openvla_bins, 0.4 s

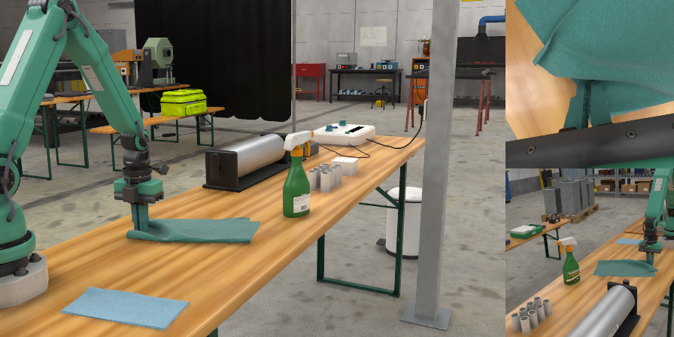R -273 146 1296, 1 98 22, 93 7 -36, 6. Camera 435, -1 -98 -22

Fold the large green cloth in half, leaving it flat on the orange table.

128 127 128 128 128 128 0
